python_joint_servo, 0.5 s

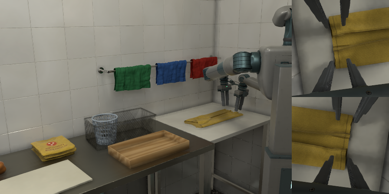R joints 48 -13 -46 64 26 -97 4, 654 150 51, 11 11 -99, 71 -71 0, 40. L joints 71 25 -77 54 80 -85 -107, 744 239 65, -9 -8 -99, -71 70 0, 37. Torso joints 885. Base. Camera -1649 556 710, 96 14 -24, 14 -99 -2
right.servo_j([0.844, -0.224, -0.803, 1.120, 0.458, -1.697, 0.072])
right.gripper.move(0.040)
left.servo_j([1.234, 0.432, -1.344, 0.944, 1.389, -1.491, -1.869])
left.gripper.move(0.037)
torso.move(0.885)
base.move(0.000, 0.000, 0.000)

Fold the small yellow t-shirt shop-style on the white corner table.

right.servo_j([0.836, -0.222, -0.808, 1.113, 0.453, -1.680, 0.069])
left.servo_j([1.207, 0.420, -1.345, 0.917, 1.374, -1.458, -1.893])
